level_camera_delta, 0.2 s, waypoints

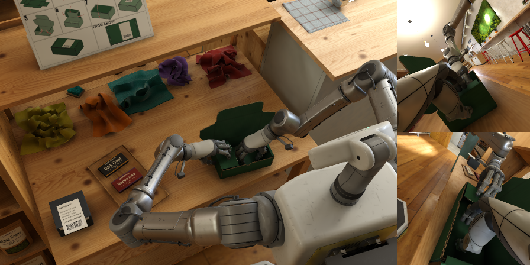R 277 1414 907, 0 100 0, -98 0 -19, 45, tips 14 20 134, 25 82 136, 6 81 135, -11 81 131. L 150 1374 875, 56 81 17, -78 58 -24, 47, tips 14 -21 134, 25 -83 135, 6 -84 135, -11 -81 131. Base. Camera 1433, 4 81 59, 100 -5 0

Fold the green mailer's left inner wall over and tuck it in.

R502511500500500500499t500503501i499501501m501503501r500500500 L500500501497500511493t500496499i500503500m500504500r500504500 B500500500
